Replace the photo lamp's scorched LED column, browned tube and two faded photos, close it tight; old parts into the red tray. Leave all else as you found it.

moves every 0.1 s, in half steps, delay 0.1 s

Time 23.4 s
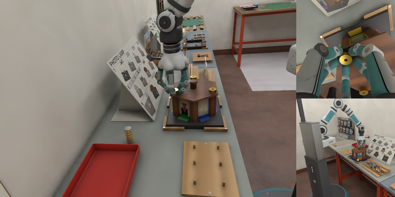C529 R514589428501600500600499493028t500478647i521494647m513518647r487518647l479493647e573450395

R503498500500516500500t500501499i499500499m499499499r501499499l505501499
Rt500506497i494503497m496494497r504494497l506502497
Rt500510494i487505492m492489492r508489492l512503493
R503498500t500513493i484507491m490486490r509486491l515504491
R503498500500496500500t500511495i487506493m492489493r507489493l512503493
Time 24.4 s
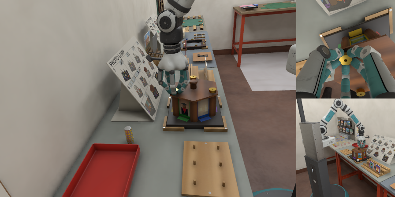C529 R514589428500600500598500519021t500481647i517494646m510515647r489515646l483494646e573450395

R503496500499394502500t500514493i483506490m490484490r511485490l517506490
R503496500499394502500
R503496500500394500500
R502496497500394500500r510485490
R502496497500394500500
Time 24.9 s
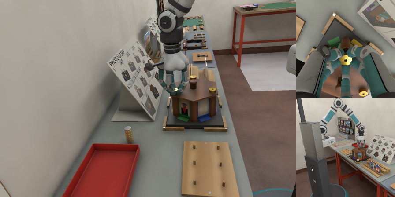C529 R514589428500600500538500593021t500481647i517494646m510515647r489515646l483495646e573449395

R503496500500394500500
R503496500500394500500
R503496500500396500500
R503496500500396500500
R504496498500394500500
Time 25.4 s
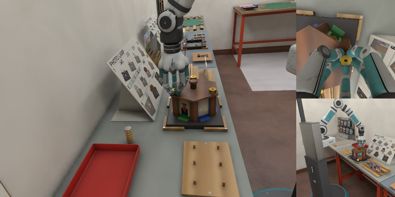C529 R514589428500600500443500582021t500482647i517494646m510515647r489515646l483495646e573449395

R504496498500394500500
R501496498500394500500i484507490m491483489r510484489
R501496498500394500500
R504496498500394500500
R504496498500394500500
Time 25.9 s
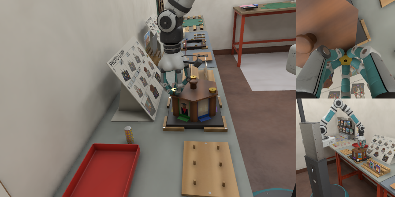C529 R514589428500600500400500497021t500482647i517494646m510515647r489515646l483495646e573449395

R503496500500394500500
R503496500500396500500
R504496498500396500500t500512494i485506492m492485491r509485491l516504491
R504496498500394500500t500506497i493503496m496493496r504493496l507502496
R504496498500394500500t500499500i501500500m501500500r501500500l500501500
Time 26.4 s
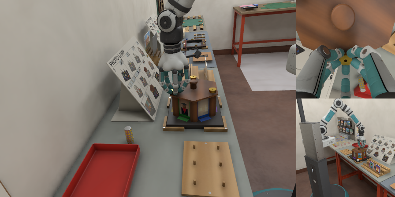C529 R514589428500600500448500415021t500482647i517494646m510515647r489515647l483495646e573449395

R503496500500394500500m501500500r500501500l499500500
R501498498500394500500m501500500
R501498498500442500500t500500499i501500499m501500499r500501499l500500499
R501498498500526500500t500499499i502499499m501501499r499502499l499500499
R503498500500584500500t500496499i505498499m504504499r497504499l496499499
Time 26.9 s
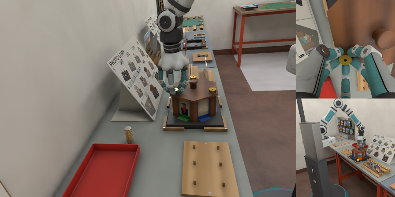C529 R514589428500600500530500405025t500479647i519494646m511516647r488517647l481494647e573449395

R503498500500604500500t500495499i505498500m503504500r497503500l495499500
R503498500500606500500t500497500r498502501l497499501
R503498500500606500500i501500501
R503498500500606500500
R501498498500606500500
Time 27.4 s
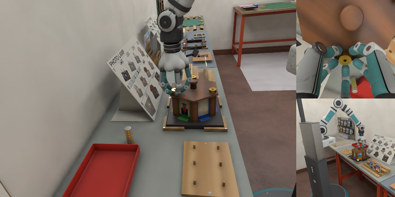C529 R514589428500600500444500417034t500475646i524492646m514520646r485520647l476493647e573449395

R500498500500604500500
R502498501500604500500
R503498500500606500500
R503498500500606500500
R503498500500606500500
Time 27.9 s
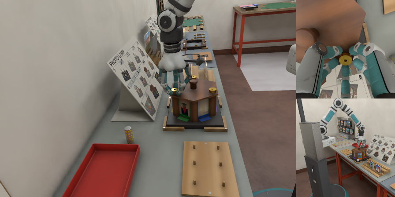C529 R514589428500600500400500502034t500475647i523492646m514520646r485520647l477493647e573449395

R503498500500606500500
R503498500500604500500
R503498500500604500500
R503498500500606500500
R503498500500606500500
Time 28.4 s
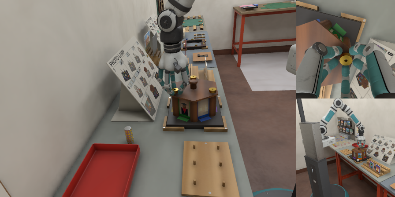C529 R514588428500600500447500585034t500475647i523492646m514520646r485520647l477493647e573449395

R500498500500606500500
R500500500500606500500
R503500500500604500500
R503498500500604500500
R503496500500606500500
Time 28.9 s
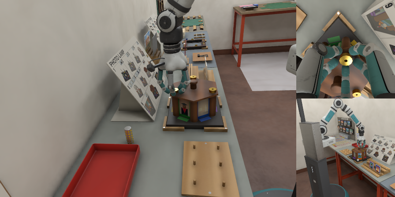C529 R514589428500600500542500591034t500475647i523492646m514520646r485520647l477493647e573450395

R503498500500606500500
R503498500500606500500
R503498500502606501500t500503500i498501500m499498500r502497500l504501500
R503498500502604501500t500506500i495502500m497495500r504494500l506501500
R503498500500592500500t500509500i491503500m495492500r504495499
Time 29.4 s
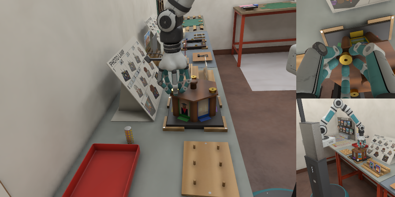C529 R514589428500600500599500514033t500476647i523492646m514520646r485520647l477493647e573449395

R502498501500554500500t500505500i495501500m497496500r504495499l506502499
Rt500500499i499500500r504495500l502501500
Rt500504497i494502496m496495496r504495497l508502496
R503500500t500510495i488504493m492489492r508490493l514504492
R501500498500486500500t500511495i487505493l515505492
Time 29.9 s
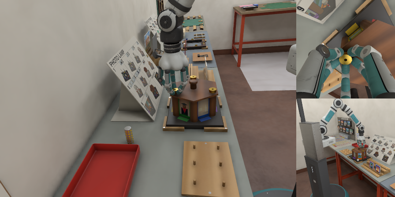C529 R514588428500600500596500471022t500480647i519494647m512516647r489514648l481494648e573449395

R503498500500448500500l513504492
R503498500500412500500i488503494l513504493
R503498500500396500500i487503493m492489493r507490493l514505492
R503498500500394500500t500511494i484504491m491486491r509488491l516506491
R503498500500394500500t500513493i482504490m490485490r510486490l518506489
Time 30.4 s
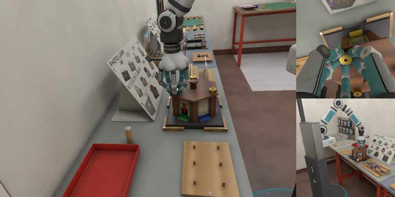C529 R514589428500600500596500527020t500481646i518495646m511515646r490514646l483494647e573449395

R501498498500394500500r510487490
R501496498500394500500
R501496498500394500500m489485490l517506490
R501498498500394500500
R501498498498396499500
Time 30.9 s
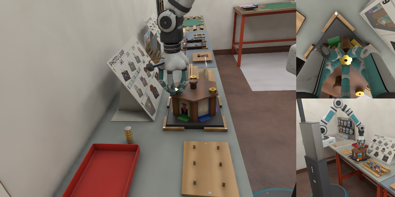C529 R514589428500600500530500595020t500482646i518495646m511515646r490514646l483494646e573449395

R503496500498396499500
R503496500499394502500
R502498497499394502500
R502496497500394500500
R502496497500394500500
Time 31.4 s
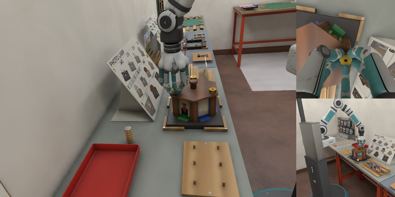C529 R514589428500600500437500577020t500482646i518495646m511515646r489514646l483494646e573449395

R502498497500394500500t500511494i483502491r511486490
R504498498500394500500
R504496498500394500500
R504496498500394500500
R504498498500394500500
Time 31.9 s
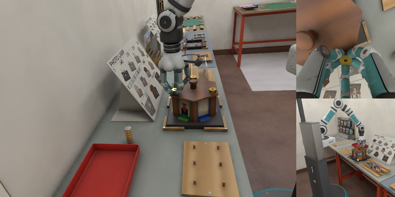C529 R514589428500600500401500489020t500482646i518495646m511515646r489514646l483494646e573449395

R504498498500394500500
R504496498500396500500
R504498498500396500500t500508496i488501494m493489493r508490493l513505493
R504498498500394500500t500502499i496500498m498497498r502497498l504502498
R504496498500394500500t500499500i501500500m500501500r500501500l499500500
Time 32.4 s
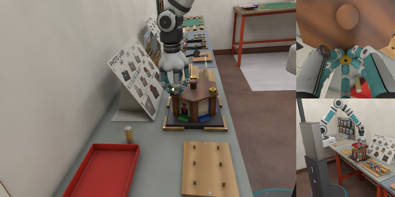C529 R514589428500600500454500411020t500482646i518495646m511515646r489514646l482494647e573449395

R504498498500394500500r500501500
R503498500500404500500i501500500m501500500r500501500
R503498500500474500500t500500499m501501500l500500499
R501498498500556500500t500497499i503498499m503503500r499503499l498499499
R501498498500596500500t500496499m502503500r498503499l497499499
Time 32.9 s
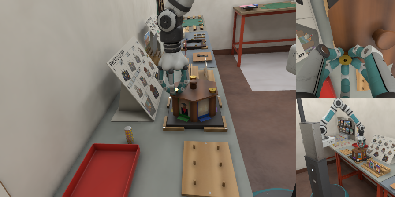C529 R514588428500600500528500404024t500480646i520495646m511516646r487516647l480493647e573449395

R503498500500604500500i503499500r498503500
R502500501500606500500t500499500
R502500501500606500500t500500501i501499501m501501500
R503498500500606500500t500500501
R503498500500606500500r500501500
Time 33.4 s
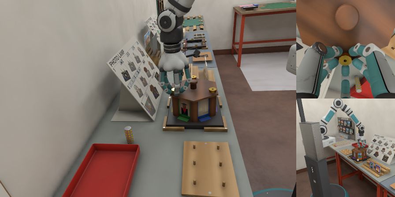C529 R514589428500600500438500422031t500476646i523494646m513519646r486519646l477492646e573449395

R503498500500606500500
R501498498500604500500
R501498498500604500500
R502498501500606500500
R502500501500606500500
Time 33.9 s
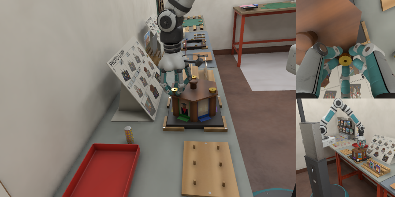C529 R514589427500600500400500509032t500476647i523493646m514520646r486519646l477492646e573449395

R503500500500606500500
R503498500500606500500
R503498500500604500500
R503498500500604500500
R503498500500606500500
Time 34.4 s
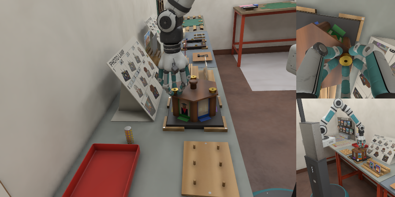C529 R514589428500600500454500589032t500476647i523493646m514520646r486519646l477492646e573450395

R503498500500606500500
R502498501500606500500
R502500501500606500500
R503500500500604500500
R503498500502604501500
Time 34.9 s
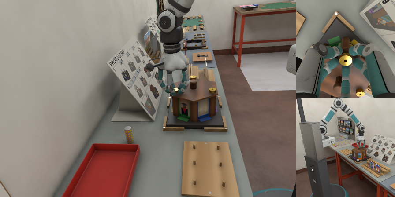C529 R514589428500600500549500587032t500476647i523493646m514520646r486519646l477492646e573450395

R501498498502606501500
R501498498500606500500
R503498500500606500500t500504500i496501500m498497500r502497500l503501500
R503498500500604500500t500508500i493502500m496494500r504494500l506502500
R503498500500578500500t500505500i495501500m494492500r506492500l509503500
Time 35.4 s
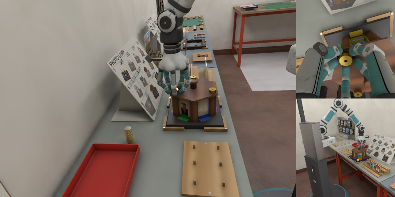C529 R514589428500600500600500506031t500477647i522493647m514519646r486519646l478493646e573450395

R503498500500536500500t500500499i495502500m497496500r503496500l504502500
Rt500499499i500500499m500500499r500500499l502501500
Rt500508497i492504496m496494496r504494496l506502496
Rt500513495i486506492m492489492r508488492l513504492
Rt500516493i481507489m489485490r511484489l517506489
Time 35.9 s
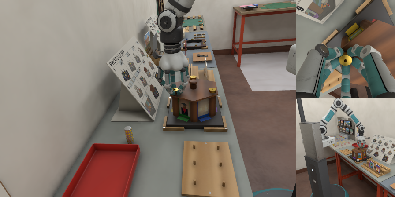C529 R514589428500600500596500471023t500479647i519493647m511515647r489516647l482494647e573450395

R503498500500490500500m489485490
R503498500500452500500
R503498500500414500500
R503498500500396500500m491485490
R503498500500394500500
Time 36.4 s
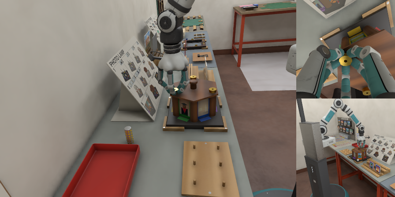C529 R514589428500600500600500505020t500481647i517494646m510515646r490515646l483494646e573450395

R503498500500394500500
R503498500500394500500
R503498500500394500500
R503498500500394500500
R503498500500396500500
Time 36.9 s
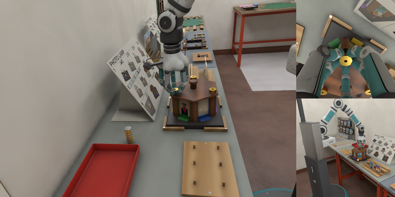C529 R514589428500600500550500587020t500481647i517494646m510515646r490515646l483494646e573450395

R503498500500396500500
R503498500500394500500
R503498500500394500500
R503498500500394500500i483506490m492484490r510484490
R503498500500394500500
